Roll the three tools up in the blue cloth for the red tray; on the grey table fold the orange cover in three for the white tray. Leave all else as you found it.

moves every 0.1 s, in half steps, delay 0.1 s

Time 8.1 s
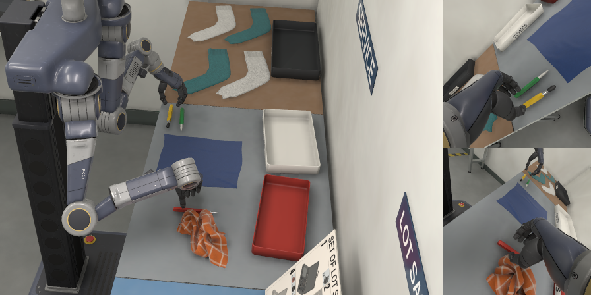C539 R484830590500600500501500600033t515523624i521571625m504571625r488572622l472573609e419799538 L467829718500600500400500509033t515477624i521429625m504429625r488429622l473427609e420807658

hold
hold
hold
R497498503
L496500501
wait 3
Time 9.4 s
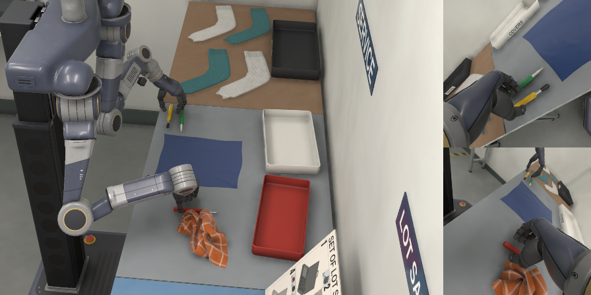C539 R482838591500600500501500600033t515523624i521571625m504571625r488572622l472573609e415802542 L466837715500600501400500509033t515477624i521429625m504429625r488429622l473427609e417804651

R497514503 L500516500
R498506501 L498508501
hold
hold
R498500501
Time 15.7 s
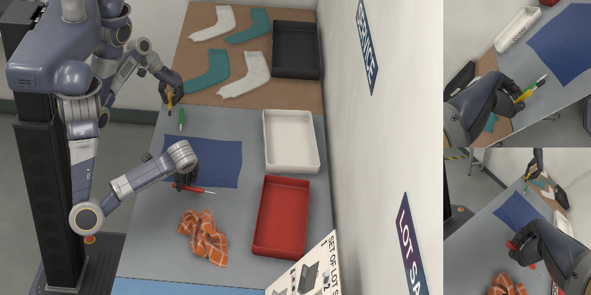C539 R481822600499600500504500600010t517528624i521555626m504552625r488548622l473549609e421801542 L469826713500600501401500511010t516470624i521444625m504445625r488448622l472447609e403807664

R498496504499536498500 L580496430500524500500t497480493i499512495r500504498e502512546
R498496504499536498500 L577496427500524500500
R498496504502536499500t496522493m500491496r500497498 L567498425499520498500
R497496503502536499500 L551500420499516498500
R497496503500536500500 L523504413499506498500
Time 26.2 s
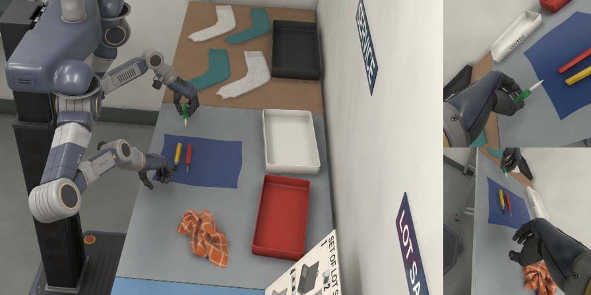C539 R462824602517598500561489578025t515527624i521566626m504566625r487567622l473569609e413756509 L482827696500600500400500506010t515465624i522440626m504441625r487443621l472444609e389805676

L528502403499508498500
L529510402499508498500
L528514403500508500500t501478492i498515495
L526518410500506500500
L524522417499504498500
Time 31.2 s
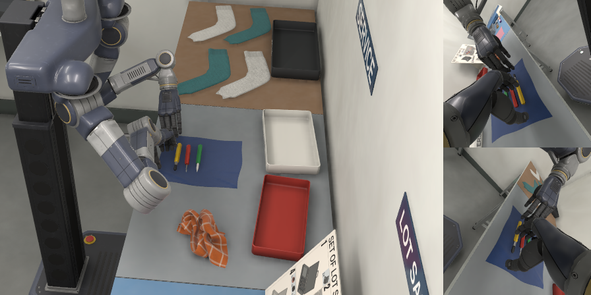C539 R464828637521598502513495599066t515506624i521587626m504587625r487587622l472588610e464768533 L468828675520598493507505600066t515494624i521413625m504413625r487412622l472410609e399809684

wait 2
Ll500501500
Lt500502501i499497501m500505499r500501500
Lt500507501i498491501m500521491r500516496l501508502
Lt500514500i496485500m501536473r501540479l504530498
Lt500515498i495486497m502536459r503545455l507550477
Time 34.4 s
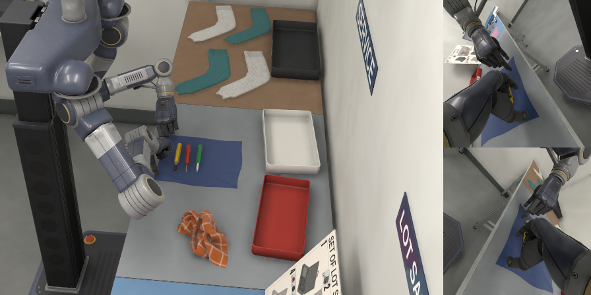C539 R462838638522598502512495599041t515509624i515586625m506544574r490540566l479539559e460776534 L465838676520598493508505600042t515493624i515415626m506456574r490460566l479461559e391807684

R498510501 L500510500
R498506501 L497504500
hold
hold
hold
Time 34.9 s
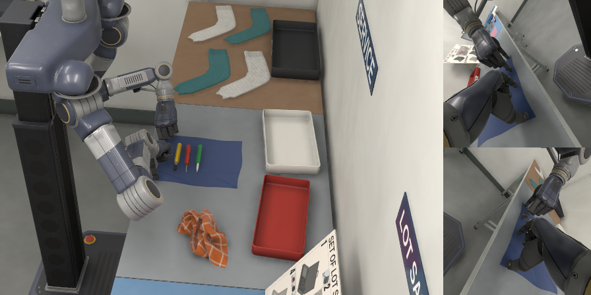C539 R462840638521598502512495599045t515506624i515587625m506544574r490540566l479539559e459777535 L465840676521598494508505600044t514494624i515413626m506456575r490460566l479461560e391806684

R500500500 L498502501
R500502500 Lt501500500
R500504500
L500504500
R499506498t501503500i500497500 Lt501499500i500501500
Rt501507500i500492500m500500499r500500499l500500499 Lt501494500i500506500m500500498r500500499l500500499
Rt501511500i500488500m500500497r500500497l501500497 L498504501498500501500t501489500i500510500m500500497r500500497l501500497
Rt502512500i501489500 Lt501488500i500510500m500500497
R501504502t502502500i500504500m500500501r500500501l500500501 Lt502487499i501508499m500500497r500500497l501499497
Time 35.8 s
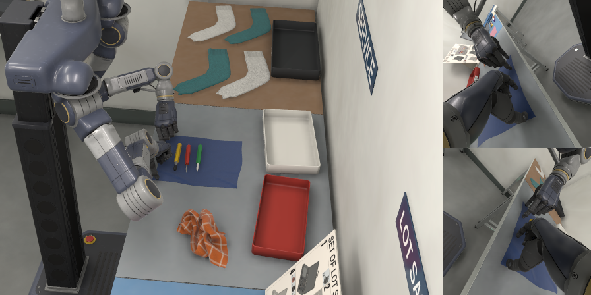C539 R462841637521598501512496599036t514509624i515576625m506544572r490540564l479539557e459777535 L465840676520598494508504600036t514490624i515422626m506456572r490460564l479461557e391806684

Rm500500503l500500502 Lt502500500i500494500m500500502r500500502l500500502
Lt502503500r500500502l500500502
Rl500500501 Lt502506500
Lt502506501r500500502l500500501
Rt502500501 L498504501t502507501
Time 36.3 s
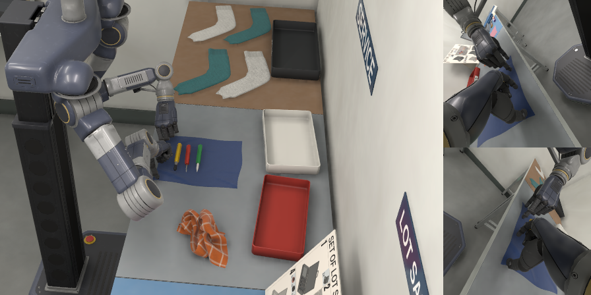C539 R462841637521598502512496599040t514509624i515584625m506544574r490540566l478539559e460777535 L465840676520598494508505600037t514487624i515416626m506456574r490460565l479461559e391806684

R498506501t501504500i500497500 Lt501498501i500502500r500500501
Rt501509500i500492500m500500498r500500498l501500499 Lt501492500i500506500m500500499r500500499l500500499
R500508500t502512500i501489500m500500497r500500497l501500497 L500506503t502488499i501510500m500500497r500500497l500500497
Rt502513499i500491499m500500497 Li501509499l501500497
R501506502m500500497r500500497l501500497 L500506500t502489499i500506499m500500497r500500497
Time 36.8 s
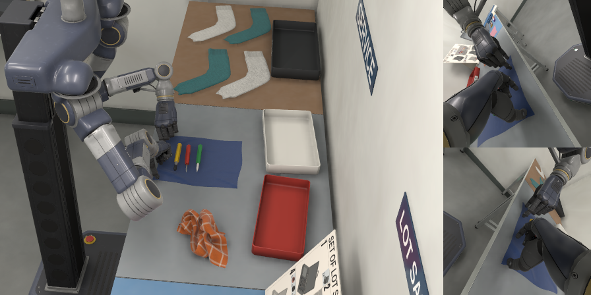C539 R461841637521598501512496599033t513511624i516574625m506544572r490540563l479539557e460777535 L465840676520598494508504600027t514482624i516425625m506456571r490460564l479461557e391806684

Rt502514499i500495499m500500497r500500497l501501497 Lt501502500i499497500m500500503r500500502l500500502
R501504502m500500497 Lt501499500i499501500l500500503
Rt503511500i501495500m500500497r500500497l500500498 Lt502501500i500499500l500500502
R500506503t502510499i500495500m500500497l500500498 Lt501499500m500500501l500500501
Rt502509499i500495500m500500497r500501497 Lt502494500i501505500m500500499r500500499
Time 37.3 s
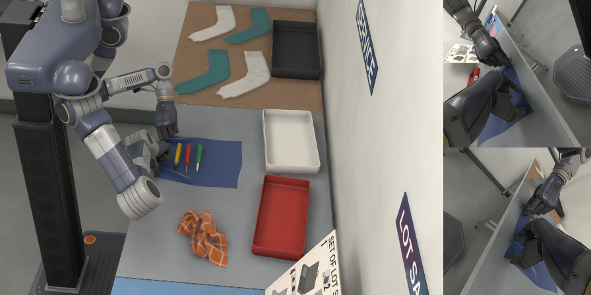C539 R462841637522598501512496599018t513523624i516567624m506544567r490540559l479540553e459777535 L465841676520598494508504600027t514482624i515425625m506456574r490460566l479461559e391806684

Rt502509499i500496500m500500497l500501498 L498506501t502490499i501509499m500500497r500500497l500500497
Rt502505500i500499500 Lt502489499l501500497
Rm500501499r499502499l500501500 Lt502489499i500507499m500500497r500500497
Rt502502500m500500501r499501501l500500501 Lt502501501i499495501m500500502r500500502l500500502
R500506500i500501500m500500502 L499504498t502502501i499496501m500500503r500500503l500500503
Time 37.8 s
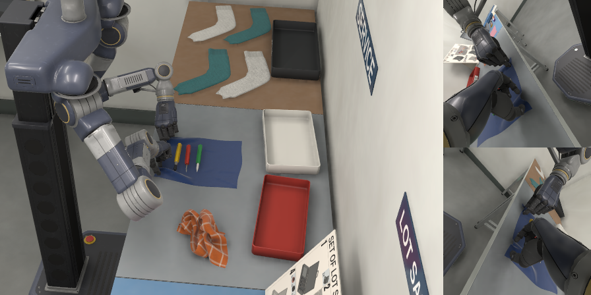C539 R462841638522598502512496599012t513527623i516564624m506544564r490542557l479541552e459777535 L465841676520598494508504600016t514476624i516434624m506456571r491460563l479461557e391806684

Rt502500501i499503501r500499504l501499503 Lt502497500i500501500m500500502l500500502
Rt502498501i499504501m500500507l500499503 Lt502492499i501509499m500500497r499499498l500499498
Rt502497501i499504501m500501505l500499506 Lt502491498i501510498r500500497l501500497
Rt502501500i500499500m500500507r500499505 Lt502491498m500500497l501500497
Rt502506499i501493499m500500502r500499503l501500502 Lt502492499i500505499m500500497r500500497l501499498
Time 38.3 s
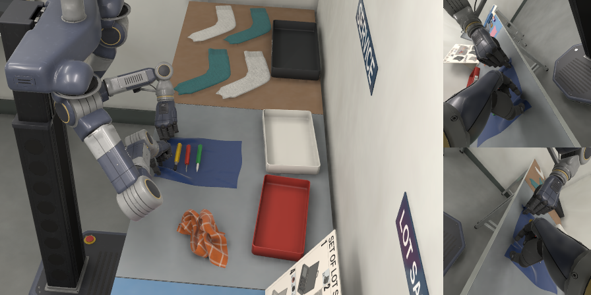C539 R462841638522598502512495599015t513526624i515569625m507544571r490541562l478539558e459777535 L465841676520598494508505600007t514470623i517439623m506456570r490460563l479461556e391806684

Rt502510498i501489497m500500498r500500499l501501498 L499504498m500500497l500500498
Ri501491498m500500497 Lm500500497r500500497l500500498
Rm500500497 Lt501496500i500502500m500500497r500500497l500500498
Rt502505499m500500497r500500497l500500498 Lt501498500i500500501m500500497l500499498
Rt502504500i500498500m500500497l500500498 L499506498t501496500i500502500
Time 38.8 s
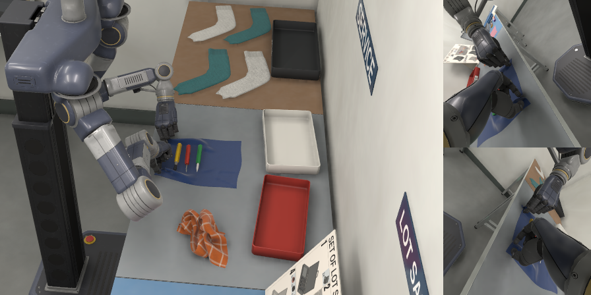C539 R462841637522598502512495599002t514535622i516558623m507544569r490541561l479540556e459777535 L465841676520598494508505600002t515467623i517443623m506456565r490460558l479460553e391806684

R498506501m500500497r500501497l500501498 L499506498t501494499i500504499m500499498r500499498l500499499
Rt502504500i500497500m500500497r500501497l501501498 Lt501495499i500503499l500499499
Rm500500497l500501498 Lt501497499i500501500
Rt502505499i500497499r500501498l500501498 Lt501496499i500502500r499498499
Rt502506499i500497499m500501498l500501498
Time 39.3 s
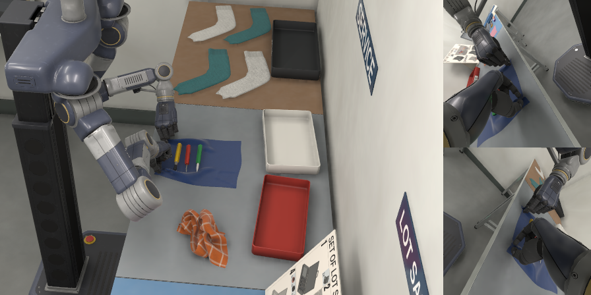C539 R462841637522598502512495599000t514537623i517555623m507544564r490542557l478541552e459777535 L465841676520598494508505600000t514464622i517445623m506455563r490459557l478458551e391806684

Rr500501499 Li500503499
Lt502496499
Li501503499
Rt502503499i500498500r499501499 Li500502500l500500499
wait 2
Rt502503500 Lt501496500i500503499
hold
R499504498t501502500m500500501r500500501 Lt502495499
Rt501496501i499504501m500498503r500500503l501498503 Li501504499
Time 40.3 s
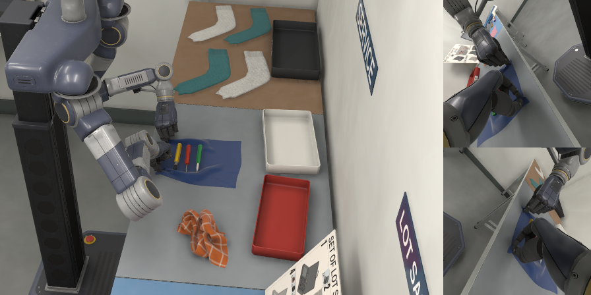C539 R462841638522598502512495599000t514541622i517553623m507545563r490543556l478542551e459777535 L465841676520598494508505600000t514462623i517447624m506455563r490457556l478458551e391806684

R500500500t501490502i499509502m499500506r500498507l501498506 Lt502495499
R500496500t501489502i499510502m499499506l501498507
R502490499t501484502i499513501m500500505
R502486499t500478501i499515501m500500502r500500502l500499503 Lt501494499
R503484500t500486500m500500502r500500502 Li500505498
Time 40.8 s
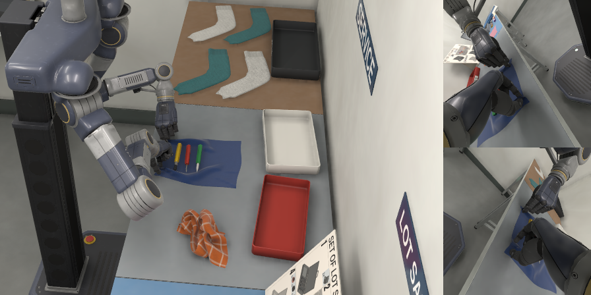C539 R462840637521598502512495599017t515525624i515568625m506544570r490541563l479539558e460776534 L465841676520598494508505600000t514462623i517447624m506455563r490457556l478458551e391806684

R503488500t500493500m500500502
R502492499m500500502r500500502 Li501506498
R502494499t500501500m500500502 Lt502494498
R503496500500502500500m500500502r500499501
hold
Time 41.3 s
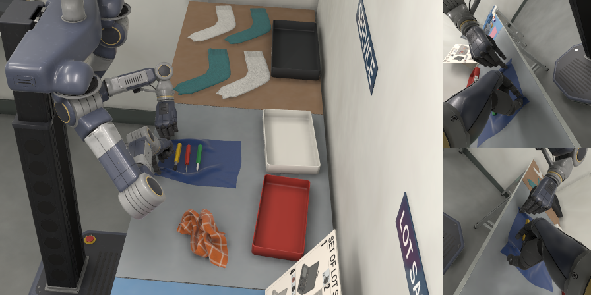C539 R463837637521598502513495599027t515518624i515575626m506544573r490541565l478539559e461775534 L465841676520598494508505600000t514461623i517447624m506455563r490457556l478458551e391806684

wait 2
R501500502t500504500i500495499
R501502504
R501502504t500504500i500496500
R501504504i500498500
R500508503t500506499i501493499m500500498r500500498l500501498
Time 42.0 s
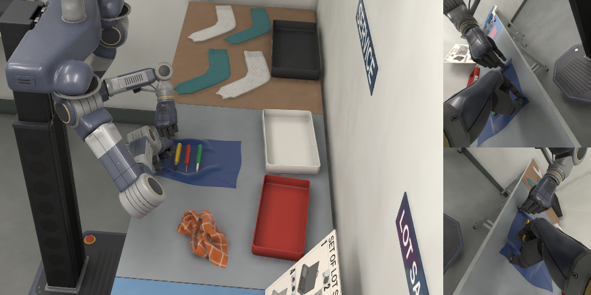C539 R464838638521598502513495599021t515522624i515571625m506544574r490540566l478539559e461775535 L465841676520598494508505600000t514461623i517447624m506455563r490457556l478458551e391806684

R500510503t500501500i500499500m500500501r500500501l501500500
R498510501t500504499i500495499m500500499r500500499l501500500
R498508501t499498501i499503501m500500501r500500501l500500501
Rt500498501m500500501l500500501
Rt500498501
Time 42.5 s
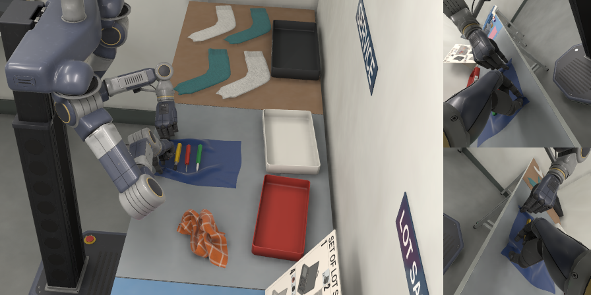C539 R464840639521598502513495599016t515525624i515568625m506543573r490540565l479539559e461776536 L465841676520598494508505600000t514461623i517447624m506455563r490457556l478458551e391806684

hold
hold
R499502498
hold
R498504501
R498506501
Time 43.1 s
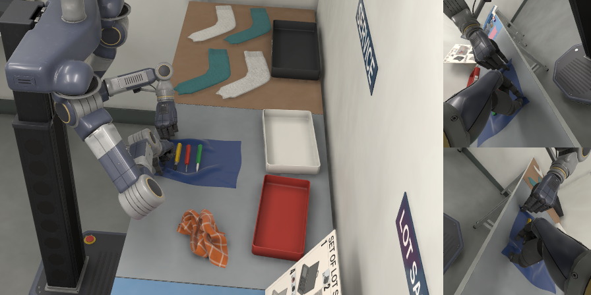C539 R464841639521598502513495599019t515523625i515570626m507543574r490540566l479539560e460777536 L465841676520598494508505600000t514461623i517447624m506455563r490457556l478458551e391806684

R500508500500498500500t501505499i501496499
Rt501509498i501491498m500500498r500500498l500500498
R502506499t502511498i501490498m500500497r500500497l501500497
R500504500t502511498i501492498m500500497
Rt502508499m500500497r500500497l501501497
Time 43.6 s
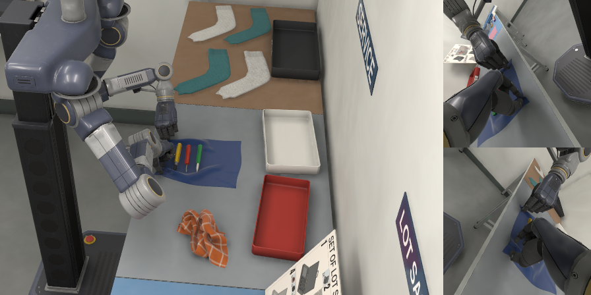C539 R464841638521598502512496599006t515531623i516560624m507543572r490540563l479539557e461776536 L465841676520598494508505600000t514461623i517447624m506455563r490457556l478458551e391806684

Rt501506499i500497499m500500497r500500497
Rm500500497l500500498
R498502501t501504499i500498500m500500497r500501497l500500498
R498504501i500498500m500500497l500500498
Ri500498500m500500497r500501497l500501498
Rt501503500i500498500m500500497l500501498
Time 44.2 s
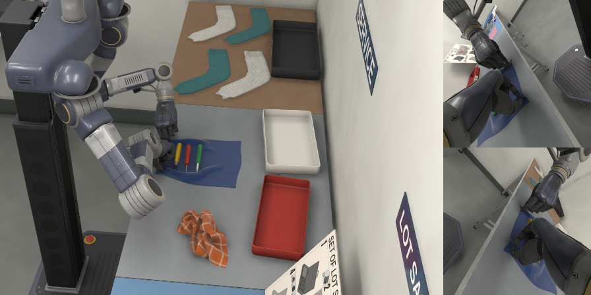C539 R464841638521598502512495599000t515536622i516556623m507543567r490541559l479540553e461777536 L465841676520598494508505600000t514462623i517447624m506455563r490457556l478458551e391806684

Ri500498500m500500497r500501498
Rt501503500m500501498l500501498
Rt501504500i500498500r500501499
Ri500498500m500501499r500501499l500501499
Rt501504499r500501499
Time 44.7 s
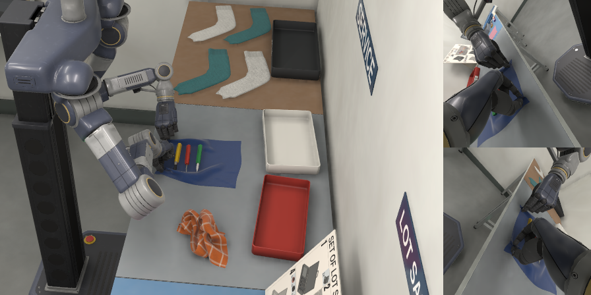C539 R464841638521598502512495599000t515538622i517554623m507544563r490542557l478541551e461777536 L465841676520598494508505600000t514462623i517447624m506455563r490457556l478458551e391806684

Rt501505499i500497499
hold
hold
hold
Ri500498500
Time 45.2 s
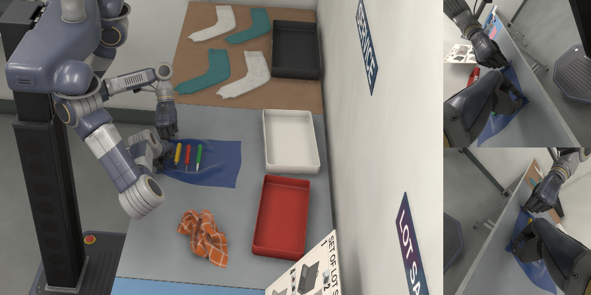C539 R464841638521598502512495599000t515541622i517553623m507545563r490543556l478542551e461777536 L465841676520598494508505600000t514462623i517447624m506455563r490457556l478458551e391806684

R500502500t501505499i501496499 L497504500t502491497i501508497
R501500502t501506498i501495498 L499502498
R500496503i501494498 L499498498
R500492503500502500500t501506498 L500494497500498500500
R501484502498504501500t501502500i500498500 L502486496501498502500t502493498i501507498
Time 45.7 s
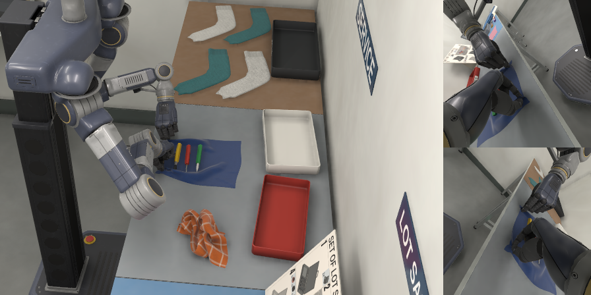C539 R464841639521598502513495599000t515542622i517552623m507545563r490543556l478542551e461777536 L466840675520598494508505600000t514461623i517447624m506455563r490457556l478458551e391807684

R503474503497504503500t501499501i500501501 L505476496504496502500t501497499i500503499
R505472503497504503500m500500502r500500501l501499501 L506474498504494502500t501498500i500502500m500500501r500500501l501500501
R504478502497504503500t501502499i500497499r500500502l501499502 L504478499504496502500m500500502l501500502
R503484500t500498501i499501501m499499510r500498509l501497508 L503484497503498500500r500501502
Rt500501501i500499501m499499510r500498509l501498508 Lt501496499i500503499l500501502
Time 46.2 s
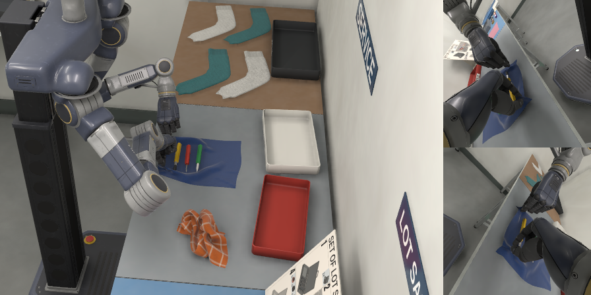C539 R466835639519598499516498599000t515540623i517553624m507544566r490542559l479540553e464774537 L467835675519598498504501600000t514462624i517447625m506455565r490458557l479458552e394808684

Rl500499506 Lm500500501
Rt500503501i500497500
Rt501500500i500498500
Rt501506498i501493498m500500499r500500499
Rt501512496i502487496m500500497r500500497l501500497
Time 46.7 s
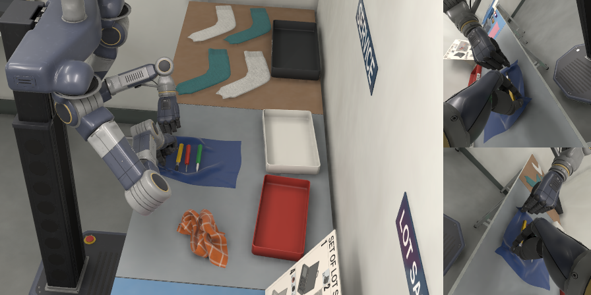C539 R466834639519598499516498599000t515540624i516552626m506544574r490540566l479539559e464774537 L467835675519598498504501600000t514462624i517447625m507455566r490458558l478459553e394808684

Rt501514495i503486494
Rt500504499i501495499m500500497r500500497
Rt500502499i500499499
R494502502t500495500i498508501m500500501r500500501l500500501 L497502500
R493504504500498497500t500486500i498518501m500500503r500500502l500500502
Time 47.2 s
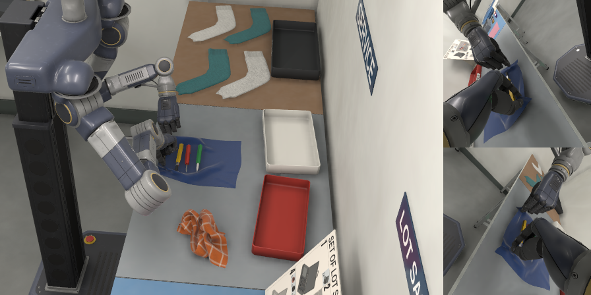C539 R465835639519598499516498599000t515540624i517553626m506544570r490540562l479539556e464774537 L467835675519598498504501600000t514462624i517447625m507455566r490458558l478459553e393807684

R493504504t500484500i498517500m500500504r500501503 L497504500
R493504504499498498500r500500502l500500502 L497504500
R493504504500496500500r500500502 L497504500
R494506505502496499500 L496504498
R494508502 L496506498
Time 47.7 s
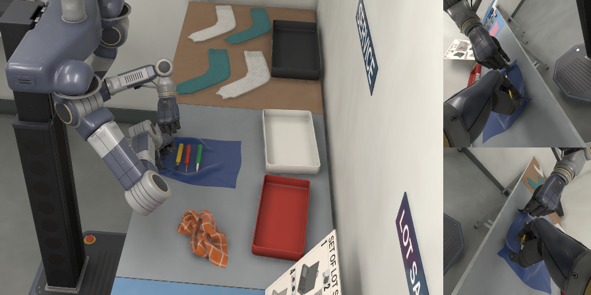C539 R464836640520598500513497599018t515524624i515569626m506544574r490540566l479539559e464776538 L467836674519598498504501600000t514462624i517447625m507455566r490458558l478459553e393807684

R494512502 L494506500
R496516501t500501500 L496506501
R497516500 L497506500
R498512501 L497506500
R498508501
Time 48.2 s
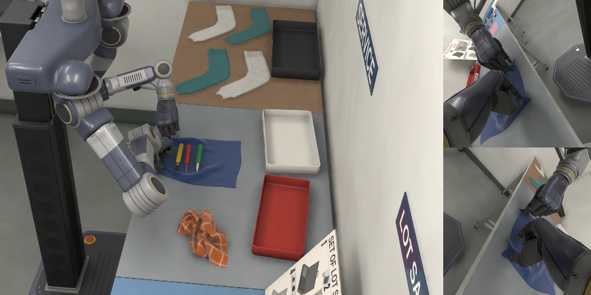C539 R463840641521598500513497599017t515525624i515569626m506544574r490540566l479539559e462778539 L466838674519598498504501600000t514462624i517447625m507455566r490458558l478459553e391806684

hold
hold
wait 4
R497504500
R497506500
R498504501t500502500i500498500
